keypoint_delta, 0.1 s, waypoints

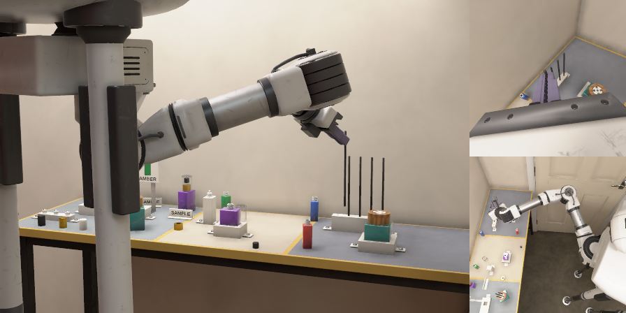R 263 183 1549, 70 58 42, 52 0 -86, 3. Base. Camera 422, 0 14 99, 100 0 0

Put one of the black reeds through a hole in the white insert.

R513492469491502507489502517 B500500500
